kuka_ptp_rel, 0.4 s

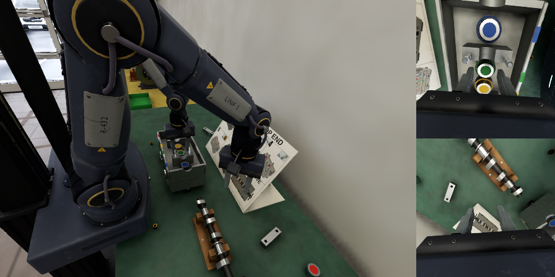R joints -5 14 -15 113 -21 51 -39, 388 -291 202, 0 0 -100, -67 74 0, 46. L joints -54 40 -23 120 -3 34 119, 330 18 131, 0 0 -100, -99 14 0, 46. Torso joints 578. Base. Camera 122 -570 629, 41 71 -58, 88 -46 5

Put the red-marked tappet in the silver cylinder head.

R: PTP_REL {A1 11.09, A2 9.19, A3 -0.58, A4 -11.28, A5 4.29, A6 -1.57, A7 -16.03}
R: GRIP(49.6)
L: PTP_REL {A1 -0.92, A2 -11.57, A3 -2.83, A4 -2.32, A5 -3.77, A6 12.91, A7 -4.78}
